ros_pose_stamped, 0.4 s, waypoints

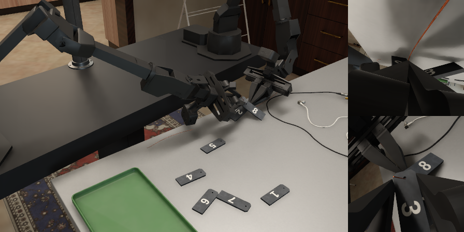R 360 168 58, 19 87 -45, 86 -37 -35, 24. L 366 221 26, -1 -85 -52, 100 0 -1, 0. Camera 824 -529 535, -61 58 -54, 69 72 0
right_pose: {position: {x: 0.3603, y: 0.1682, z: 0.0581}, orientation: {x: -0.756, y: -0.391, z: -0.336, w: 0.402}}
right_gripper: {position: 0.0242}
left_pose: {position: {x: 0.3656, y: 0.2206, z: 0.0262}, orientation: {x: 0.616, y: 0.618, z: -0.349, w: 0.343}}
left_gripper: {position: 0.0000}

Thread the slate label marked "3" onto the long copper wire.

right_pose: {position: {x: 0.3606, y: 0.1742, z: 0.0517}, orientation: {x: -0.764, y: -0.400, z: -0.323, w: 0.389}}
right_gripper: {position: 0.0141}
left_pose: {position: {x: 0.3655, y: 0.2206, z: 0.0261}, orientation: {x: 0.615, y: 0.618, z: -0.350, w: 0.343}}
